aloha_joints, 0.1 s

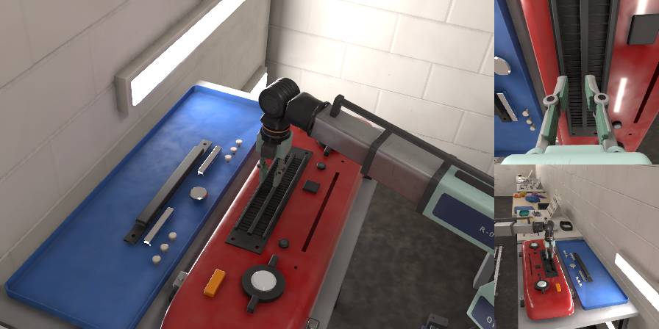R joints 63 96 109 112 0 -96 -104, 359 -604 115, 1 0 -100, -66 75 -1, 24. Torso joints 651. Base. Camera 917 268 1006, -38 -67 -64, -89 45 6
[1.098, 1.675, 0.109, 0.112, 0.004, -1.671, -1.817, 0.25, 0.651, 0.000, 0.000, 0.000]

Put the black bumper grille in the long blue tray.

[1.103, 1.673, 0.104, 0.107, 0.003, -1.672, -1.822, 0.25, 0.651, 0.000, 0.000, 0.000]
